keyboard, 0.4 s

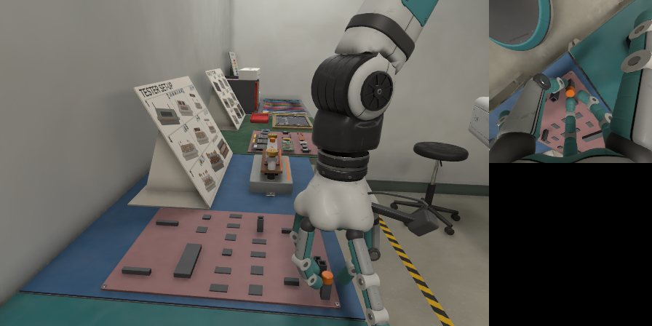R 120 281 355, 0 100 0, -100 0 9, 25, tips 0 -21 147, 113 -36 129, 12 16 146, -12 16 147, -113 -37 129. Camera 322, 1 32 95, 100 -2 0

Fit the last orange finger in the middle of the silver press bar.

> x8 thumb 0 5 1 middle -2 -3 0 ring 2 -3 0
